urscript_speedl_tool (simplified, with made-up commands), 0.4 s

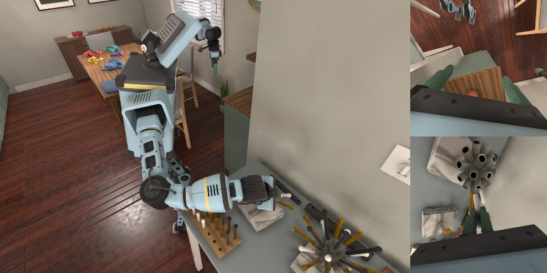R 228 699 468, 55 75 37, 14 -52 84, 10. L 28 525 1298, 0 100 0, -8 0 100, 110. Base. Camera 1742, -4 64 77, 100 6 0

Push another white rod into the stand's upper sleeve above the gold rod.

right: speedl(in_tool([-0.003, 0.014, 0.028, -0.03, 0.16, -0.04]), a=5)
right: rq_move(255)
left: speedl(in_tool([0.000, 0.000, 0.000, 0.00, 0.00, 0.00]), a=5)
left: rq_move(0)
set_base([0.000, 0.000, 0.000])
